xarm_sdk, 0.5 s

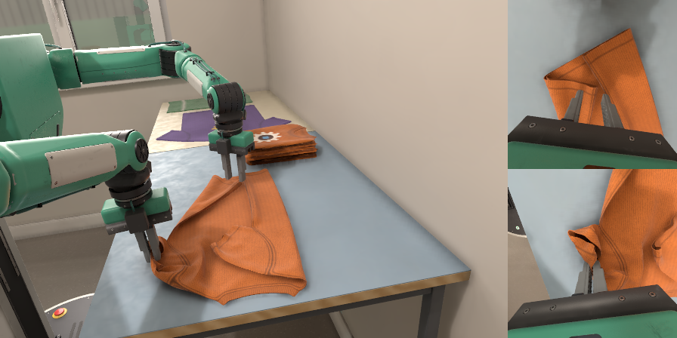R 361 -310 32, 6 0 -100, 100 0 6, 4. L 570 -39 40, 0 1 -100, 75 -67 0, 32. Base. Camera 461 -898 428, 17 90 -40, 97 -22 -9
right.set_servo_cartesian([361.1, -310.2, 31.8, 176.8, -0.3, 89.8])
right.set_gripper_position(34)
left.set_servo_cartesian([569.8, -39.2, 39.7, -179.7, -0.3, 48.2])
left.set_gripper_position(250)
base.move(0.0, 0.0, 0.0)

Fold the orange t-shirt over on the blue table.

right.set_servo_cartesian([361.0, -310.2, 31.8, 176.9, -0.3, 89.8])
right.set_gripper_position(30)
left.set_servo_cartesian([564.9, -37.1, 19.9, -179.9, 0.1, 48.2])
left.set_gripper_position(227)
